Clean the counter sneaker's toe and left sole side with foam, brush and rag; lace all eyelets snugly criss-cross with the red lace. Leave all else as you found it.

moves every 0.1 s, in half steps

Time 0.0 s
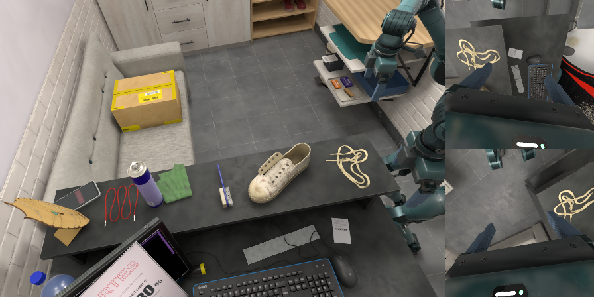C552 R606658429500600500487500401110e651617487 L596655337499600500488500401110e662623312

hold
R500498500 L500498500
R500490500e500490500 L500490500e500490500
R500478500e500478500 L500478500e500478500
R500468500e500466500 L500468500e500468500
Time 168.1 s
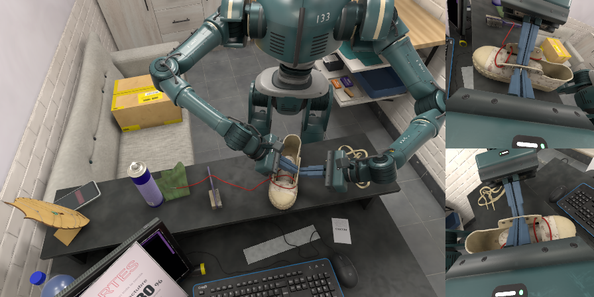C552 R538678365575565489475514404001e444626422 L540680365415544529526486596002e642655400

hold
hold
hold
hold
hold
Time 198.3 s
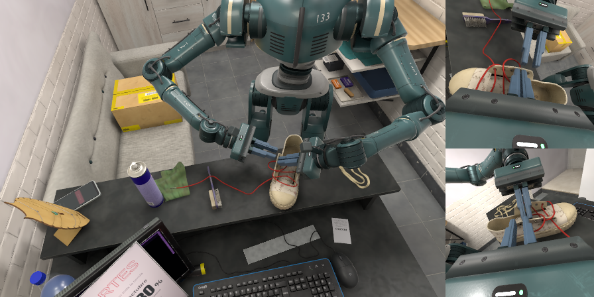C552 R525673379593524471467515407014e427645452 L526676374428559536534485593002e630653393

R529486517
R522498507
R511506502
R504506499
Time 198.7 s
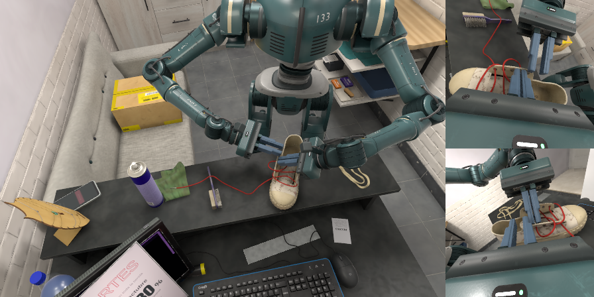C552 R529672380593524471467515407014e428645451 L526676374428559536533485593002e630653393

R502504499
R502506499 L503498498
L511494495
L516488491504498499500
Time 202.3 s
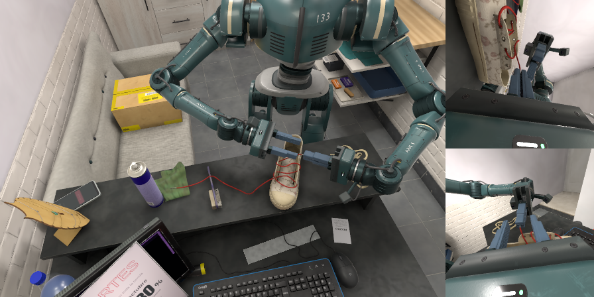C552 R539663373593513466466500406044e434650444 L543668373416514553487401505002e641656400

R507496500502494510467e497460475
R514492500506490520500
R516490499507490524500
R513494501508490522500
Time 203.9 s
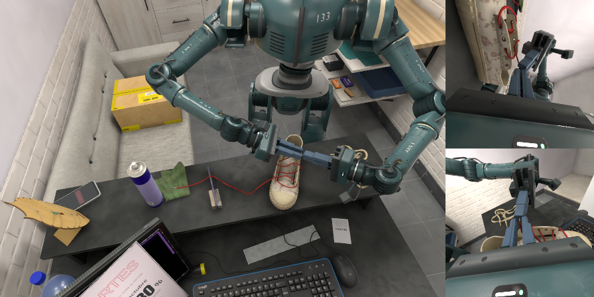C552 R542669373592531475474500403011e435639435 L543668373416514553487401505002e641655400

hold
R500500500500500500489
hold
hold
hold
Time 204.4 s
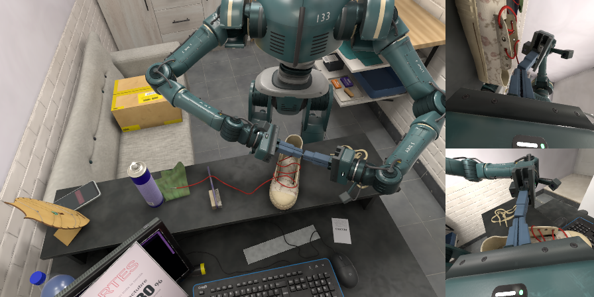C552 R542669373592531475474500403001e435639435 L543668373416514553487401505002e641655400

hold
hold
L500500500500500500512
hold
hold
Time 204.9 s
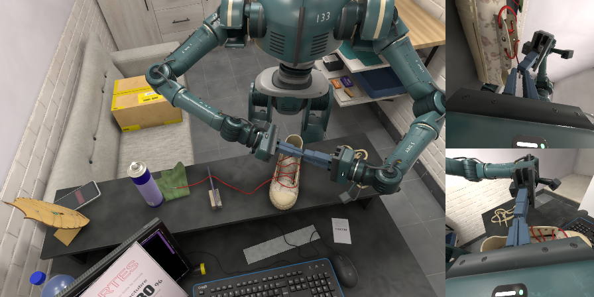C552 R542669373592531475474500403001e435639435 L543668373416514553487401505014e641655400

hold
hold
hold
hold
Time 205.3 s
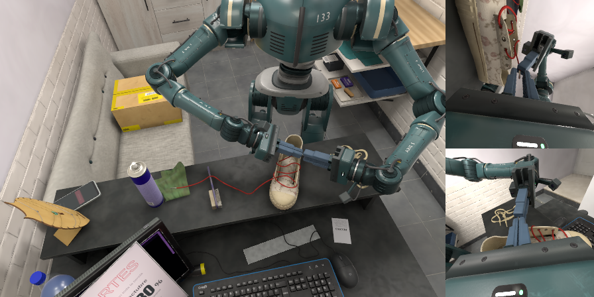C552 R542669373592531475474500403001e435639435 L543668373416514553487401505014e641655400

hold
L510498498500500500496
L530498494496502501500
R494500502505500507500 L533498492488504504500
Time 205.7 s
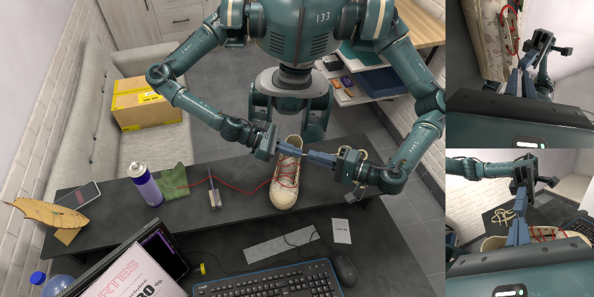C552 R542669373592531475474500403001e435639435 L546668373416514553487401506010e642655400

R485496503511500516500 L518502495476506507500
R477492502517500525500 L504504499467506508500
R472492502521500530500 L500504500462508509500
R472494505522500531500 L500506500462508509500
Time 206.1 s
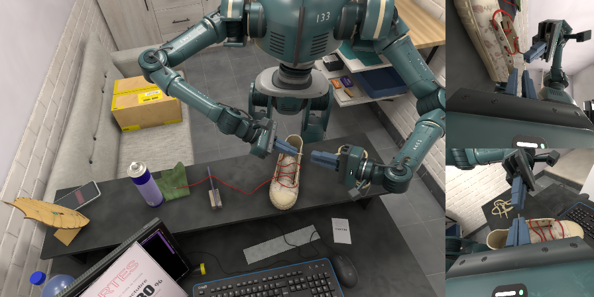C552 R537668374584551480473508404001e434624432 L548669372418522553495405531010e643654400

R472498505522502531500 L498506501464508508500
R475510503517502525500 L498506501464508508500
R484530501510502515500e510476490 L499504498464510511500
R496536501505500507500 L499504498465508510500
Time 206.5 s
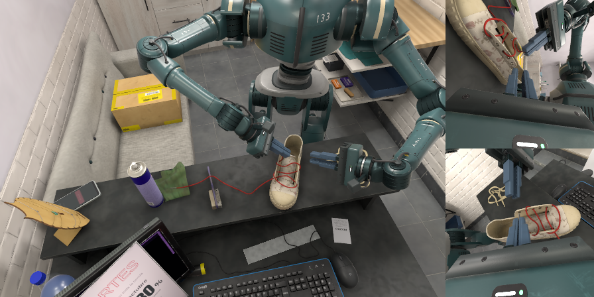C552 R533672375575565485470514406001e436613429 L548670372420530551504417556010e643654400

R506522498 L499504498464508508500
R510508498 L499504498464508508500
L499504498465508510500
L499506498465508510500
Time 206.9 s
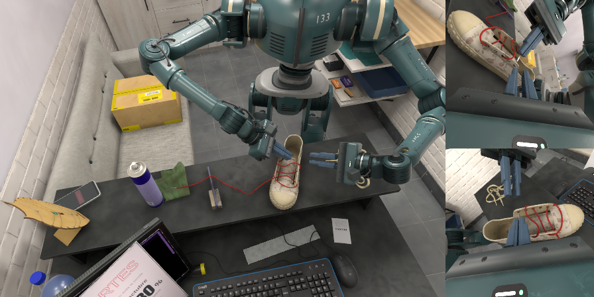C552 R534674374575565486470514406001e438613427 L548671372420538547513435575010e644654400

L499506498464508508500
L497504499464508508500
L499504498464508511500
L499504498464508511500
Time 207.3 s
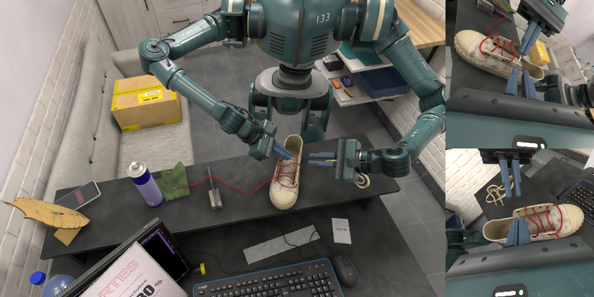C552 R534674374575565486470514406001e438613427 L547672371420543541521456587010e646654402

L499504498464508508500
L494508499466508507500
L490514502469508507500
L482520505477506506500
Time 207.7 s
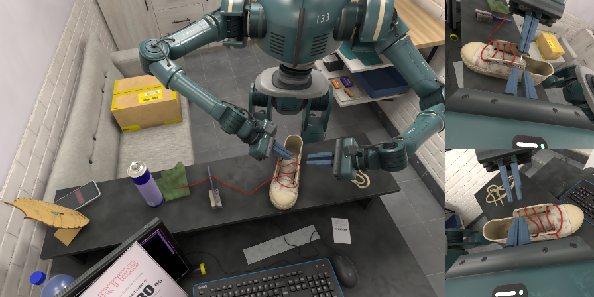C552 R534674374575565486470514406001e438613427 L546674371419548533529484594010e647655403

L477524509
L481520508
L491510504
hold
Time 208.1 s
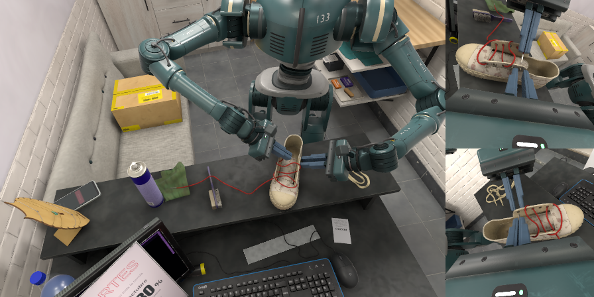C552 R534674374575565486470514406001e438613427 L543677373419548533530486594010e645657403

hold
hold
hold
hold
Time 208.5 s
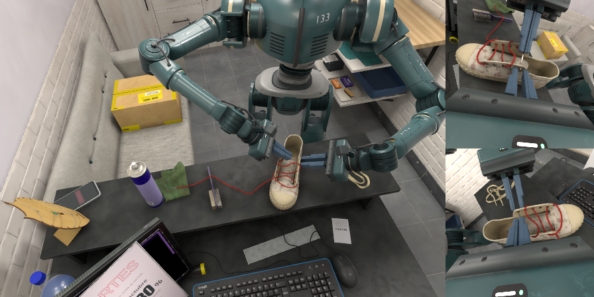C552 R534674374575565486470514406001e438613427 L543678373419548533530486594010e645658403

hold
hold
hold
L502500499
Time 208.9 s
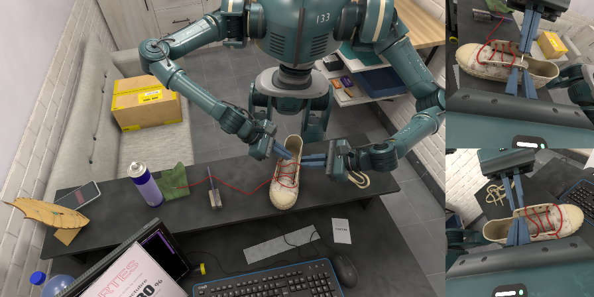C552 R534674374575565486470514406001e438613427 L543677373419548533530485594010e645657403

hold
hold
hold
R501504502
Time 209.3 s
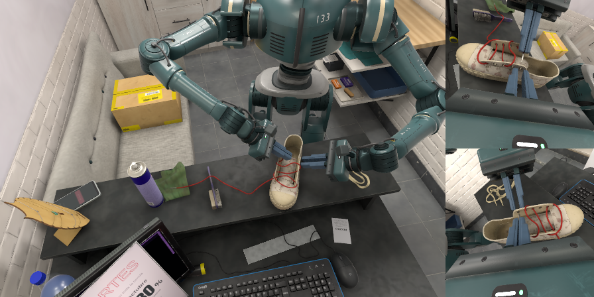C552 R534674374575565486470514406001e438613427 L543677372419548533530485594010e645657403

R504508502 L499498498
R504508502
R504504499
R506502498
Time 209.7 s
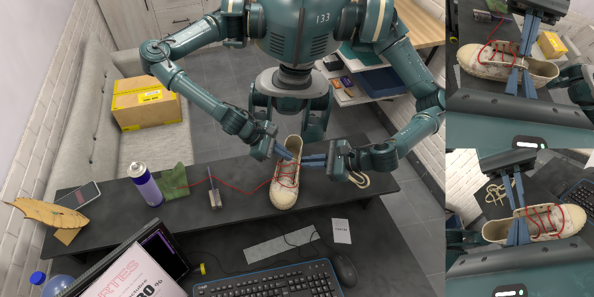C552 R535675375575565486470514406001e438614427 L543677372419548533530485594010e645657403

R506502498
R504502499
R504502499
R508500497
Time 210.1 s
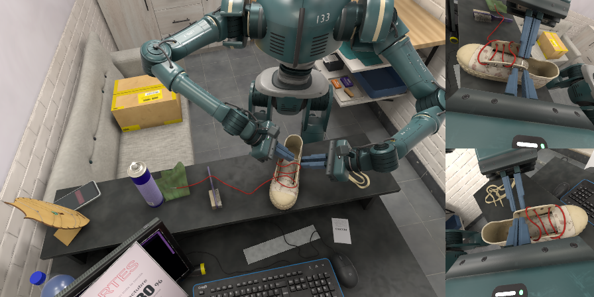C552 R536675374575565486470514406001e439614426 L543677372419548533530485594010e645657403

R509502496
R512502496
R512502496
R510502498
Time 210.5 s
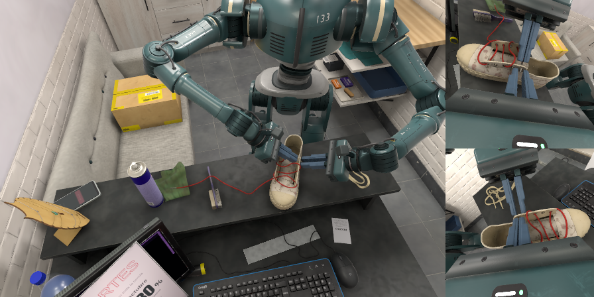C552 R539676373575565486470514406001e441614424 L543677372419548533530485594010e645657403

R508502497
R506502498
hold
hold
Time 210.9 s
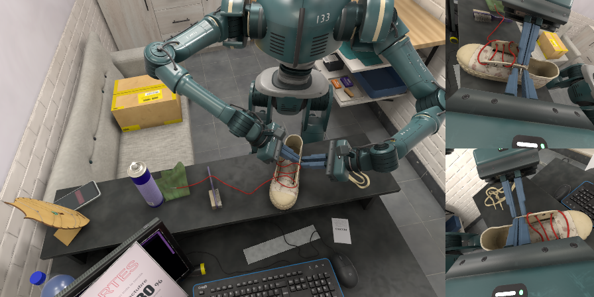C552 R540676373575565486470514406001e442614423 L543677372419548533530485594010e645657403

L501500502500500500490
hold
hold
hold
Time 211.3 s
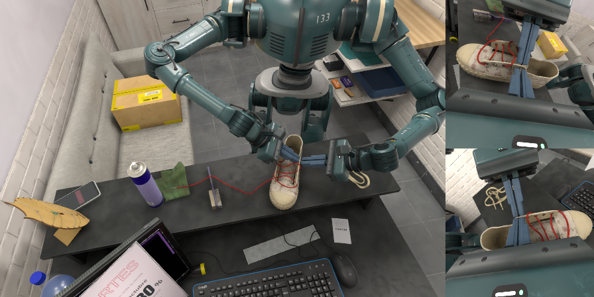C552 R540676373575565486470514406001e442614423 L543677372419548533530485594002e645657403

hold
hold
R500500500500500500513
hold
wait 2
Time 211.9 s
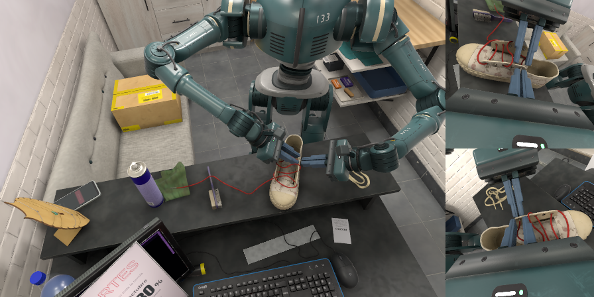C552 R540676373575565486470514406014e442614423 L543677372419548533530485594002e645657403

hold
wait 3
R498494494
R495482486
R497478475
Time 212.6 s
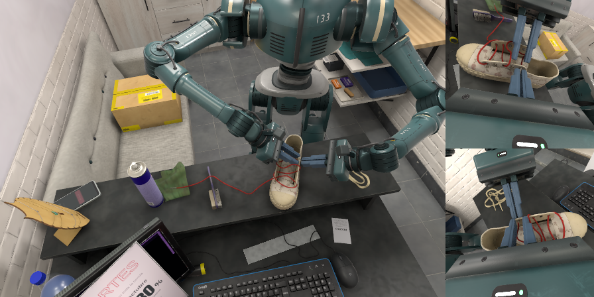C552 R539674372575565486470514406014e442614423 L543677372419548533530485594002e645657403

R507486461
R513500459
R515508473
R511510488
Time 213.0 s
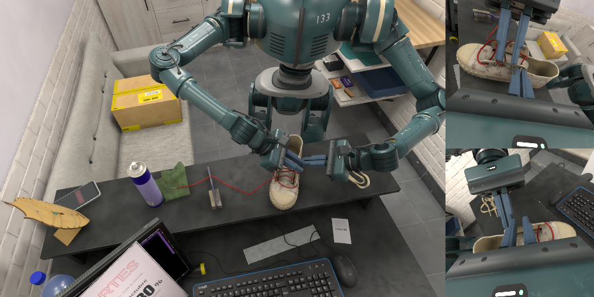C552 R542673364575565486470514406014e446616420 L543677372419548533530485594002e645657403

R505508497 L500500500
R502506499
R500506500
L503502498
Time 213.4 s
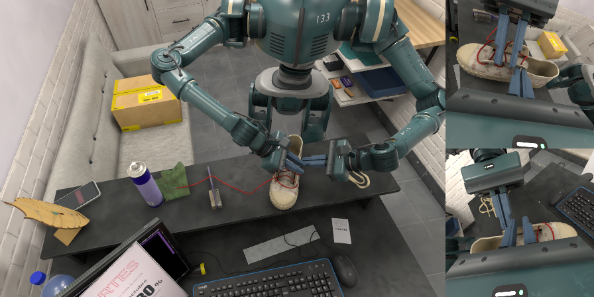C552 R542675364575565486470514406014e447617419 L543677372419548533530485594002e645657403

L510502498
L518504495
R500502500 L522504492
L517504493500500500512
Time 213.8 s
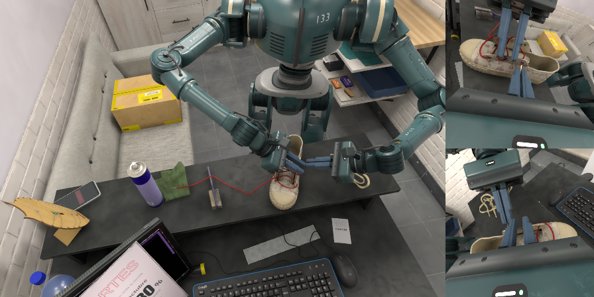C552 R542675364575565486470514406014e447617419 L547678371419548533529485594003e647657404

L508502497
hold
L500500500
hold
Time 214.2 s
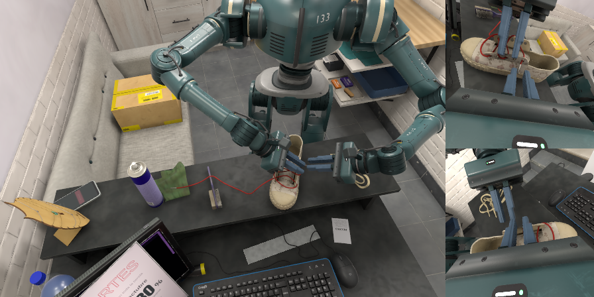C552 R542675364575565486470514406014e447617419 L547678371419548533530486594014e647657404

hold
R496494498501498502500
R492480496501498504500
R471468496499494513500 L509492496
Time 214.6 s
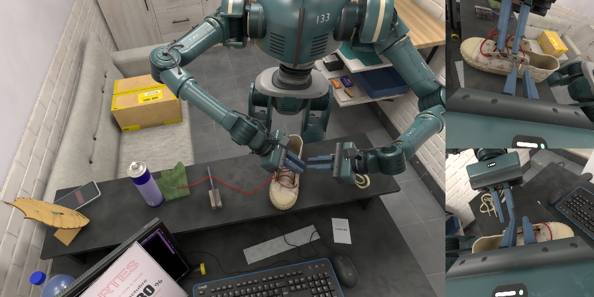C552 R540672363574567487471513405014e447615419 L547678371419548533530485594014e647657404

R436472503497486524500 L523480491
R409480505497482531500e482454520 L525466483498500504530
R399484505497480534500e482456523 L515454475500500510500
R394490505497480534500e483464521 L495440465498500518500
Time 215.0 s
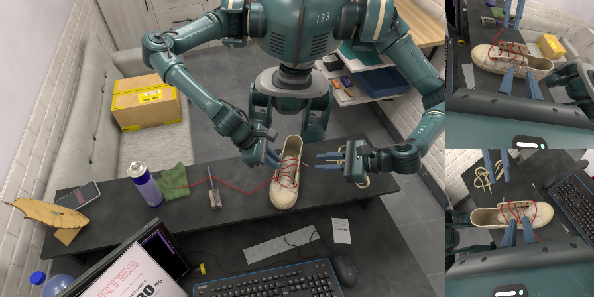C552 R521667365558581494482506402014e443606424 L551670366416544533530488595029e649654404

R393504504498482533500e483476521 L475426457497502527500
R392514502498482533500e485482520 L465418453497502531500
R392522502497482531500e487488516 L464420455497502531500
R395524502497482531500e487492516 L470432460497502527500
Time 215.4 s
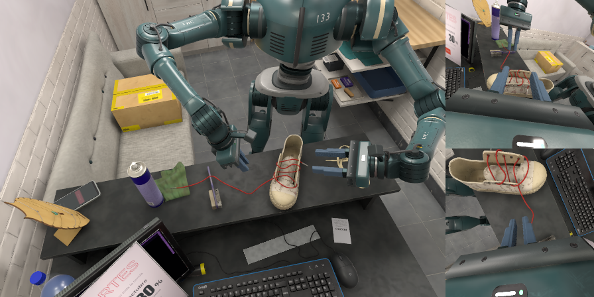C552 R500670365540592498493501400014e439602428 L545655358410528533533496594044e640654398

R396526501499482530500e491494511 L478448472496500519500
R393526501499484530500e491494511 L486470483498500511500
R393524501496484529500 L494486492
R396524501496482529500
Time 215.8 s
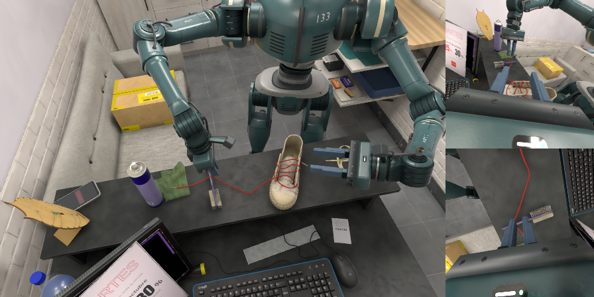C552 R475676366517599500507499400014e436601431 L542647354408520534534500594044e635654396

R403524501498484528500
R417520499500488524500
R438514499500490517500
R464508501498494511500
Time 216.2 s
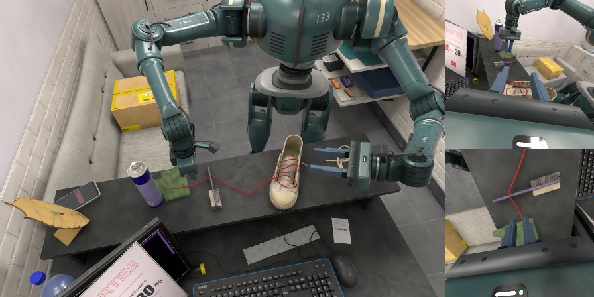C552 R459680366501600501516500401014e435602433 L542647354408520533534500594044e635654396

R486502500
hold
hold
hold
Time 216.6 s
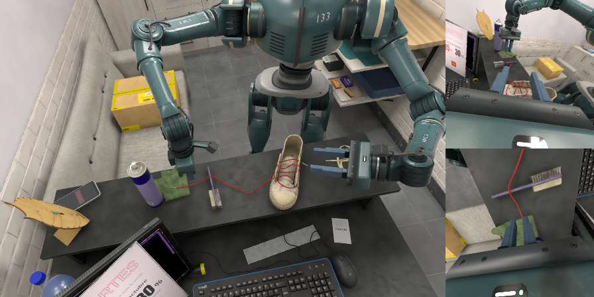C552 R458680366500600500517500401014e434602434 L542647354408520533534500594044e635654396

hold
R503522501500490500500
R504544499500482500500e506514488
R502552499502484499500
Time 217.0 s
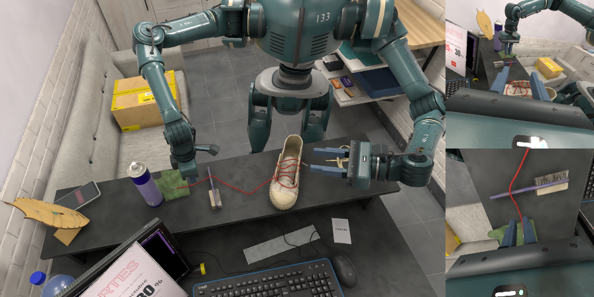C552 R458686366500600500524500403014e435603432 L542647354408520533534500594044e635654396

R502548499502488499500
R503542501500492500500e500528493
R500534500e496530498
R499520498e496524501
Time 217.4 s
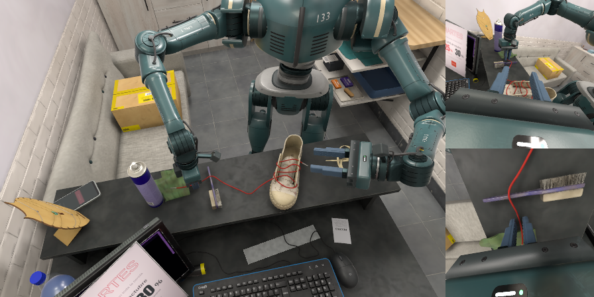C552 R458694366500600501529501404014e435609431 L542647354408520533534500594044e635653396

R500506500e498508501
hold
hold
hold
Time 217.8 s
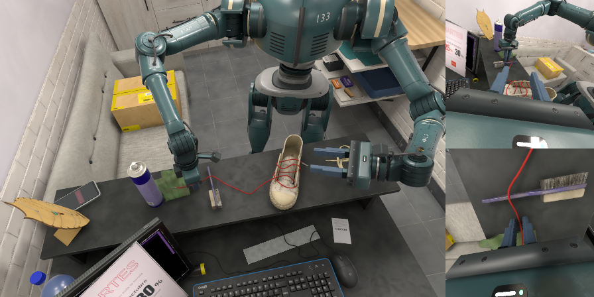C552 R458694366500600500529500404014e435610431 L542647354408520533534500594044e635654396

R500502500
R500504500
R500504500
R500504500
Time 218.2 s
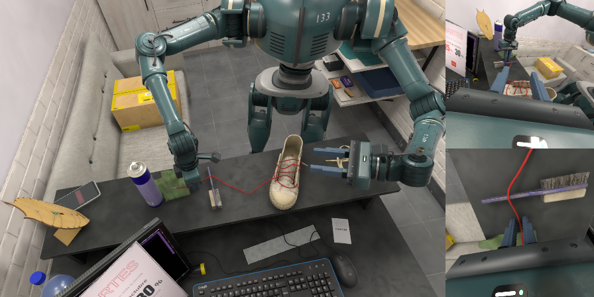C552 R458695366500600500529500404014e435610431 L542647354408520533534500594044e635654396

R500504500
R500504500
R500504500
R500504500500500500486
hold
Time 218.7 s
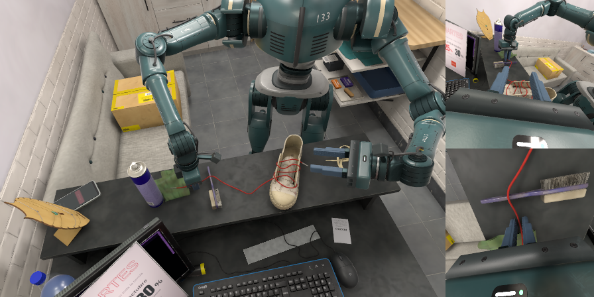C552 R458695365500600500529500404008e435611431 L542647354408520533534500594044e635654396

hold
hold
hold
hold
hold
